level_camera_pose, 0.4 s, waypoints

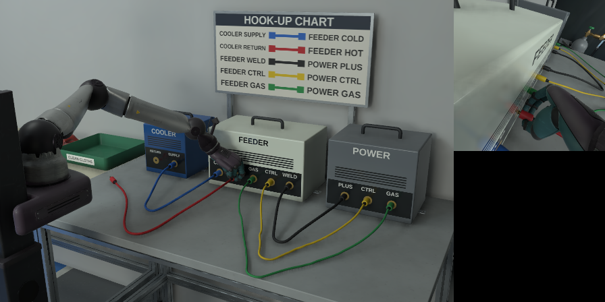R 14 665 1748, 10 92 38, 91 6 -40, 13, tips 13 31 124, 24 59 125, 6 59 125, -10 43 56, -22 42 50. Base. Camera 1547, -1 31 95, 100 2 0
R504666687510592538591506460013t500500500i500500500m500500500r500500500l500500500 B500500500

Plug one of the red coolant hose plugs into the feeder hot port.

R503667687518588544590504456000t502506499i499497499m500496499
